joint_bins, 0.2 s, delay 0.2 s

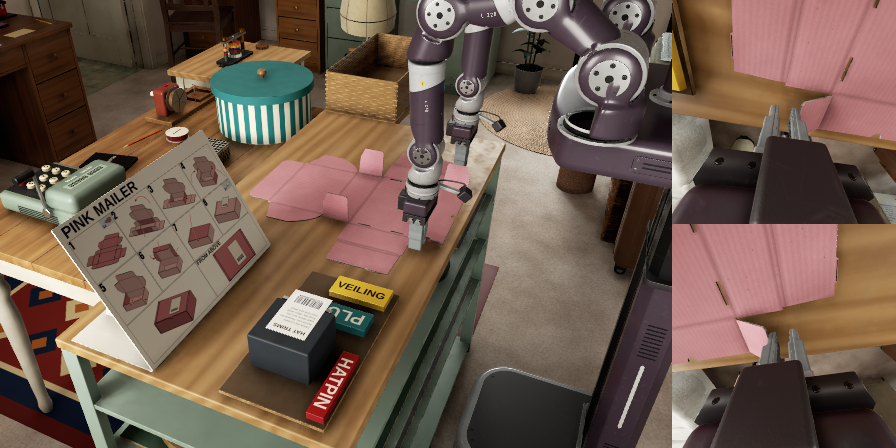R joints 1 45 50 83 2 1 -5, 372 -196 910, 1 0 -100, 3 -100 0, 17. L joints 0 51 39 94 4 -5 -3, 362 192 910, 1 1 -100, 2 -100 -1, 16. Torso joints 918. Base. Camera 57 1255 1689, 35 -75 -56, -91 -42 0

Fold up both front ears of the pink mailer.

116 135 122 129 131 126 137 49 117 132 129 123 130 129 137 49 128 128 128 128
